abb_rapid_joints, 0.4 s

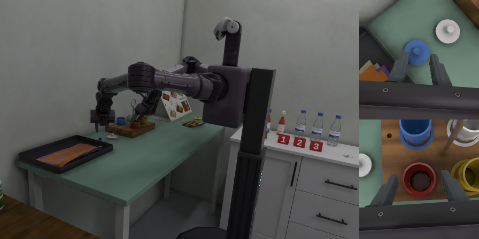R joints 103 10 -109 95 -69 -22 -7, 560 14 84, 54 1 -84, 1 -100 0, 69. L joints 106 60 -119 95 -42 12 -95, 600 254 78, 39 -38 -84, -70 -71 0, 34. Torso joints 713. Base. Camera -263 1259 489, 39 -89 -25, -90 -42 8
T_ROB_R: MoveAbsJ [103.1,10.3,-108.9,94.9,-68.6,-21.5,-6.8], vmax, fine, tool0;
T_ROB_R: g_MoveTo 68.7;
T_ROB_L: MoveAbsJ [106.4,60.1,-119.0,94.8,-41.6,11.7,-95.5], vmax, fine, tool0;
T_ROB_L: g_MoveTo 34.4;
Set_torso [712.9];
Set_base [0.0,0.0,0.0];

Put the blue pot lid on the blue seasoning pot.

T_ROB_R: MoveAbsJ [107.2,14.6,-105.0,104.9,-72.4,-19.7,-5.4], vmax, fine, tool0;
T_ROB_R: g_MoveTo 54.7;
T_ROB_L: MoveAbsJ [106.4,60.1,-118.9,94.8,-41.6,11.6,-95.5], vmax, fine, tool0;
Set_base [0.0,0.1,0.0];
